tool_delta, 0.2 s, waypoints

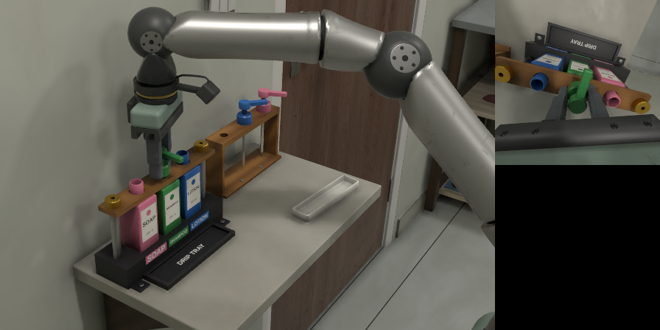R -130 584 1011, 0 100 0, -24 0 -97, 29. Camera 742, 1 50 87, 100 -2 0

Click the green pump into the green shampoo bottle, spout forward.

R499499504500500501489
